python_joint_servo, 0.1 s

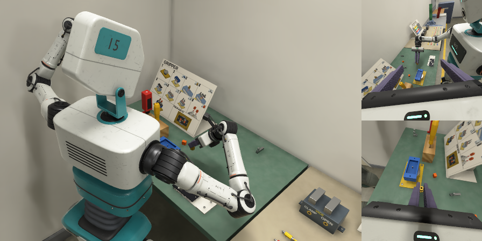R joints 32 44 -26 114 -97 80 -31, 450 -118 120, 17 66 -73, 97 -25 -1, 12. L joints 74 67 -22 104 -42 93 -26, 350 206 463, 7 -86 -50, -100 -8 1, 128. Torso joints 404. Base. Camera -569 -616 1068, 71 39 -59, 51 -86 4
right.servo_j([0.565, 0.776, -0.462, 1.996, -1.698, 1.401, -0.548])
right.gripper.move(0.012)
left.servo_j([1.298, 1.164, -0.391, 1.820, -0.725, 1.616, -0.451])
left.gripper.move(0.128)
torso.move(0.404)
base.move(0.000, 0.000, 0.000)

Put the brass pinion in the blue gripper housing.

right.servo_j([0.620, 0.672, -0.560, 2.031, -1.815, 1.388, -0.418])
right.gripper.move(0.000)
left.servo_j([1.297, 1.165, -0.390, 1.820, -0.724, 1.615, -0.451])
